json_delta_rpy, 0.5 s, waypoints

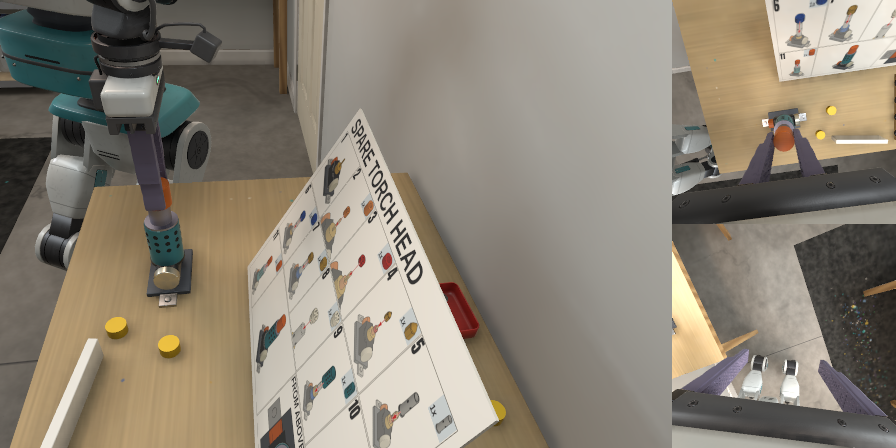R 439 -30 279, 0 0 -100, 0 -100 0, 128. L 437 459 151, 0 0 -100, 88 48 0, 34. Base. Camera 880 829 547, -75 -21 -63, -32 95 6

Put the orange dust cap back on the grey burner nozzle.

{"right": {"position": {"x": 0.1, "y": 0.0, "z": -0.1}}, "left": {"position": {"x": 0.2, "y": -2.9, "z": -0.2}, "grip": 0.19}, "base": {"forward": 0.0, "left": -0.1, "turn_left": 0.0}}
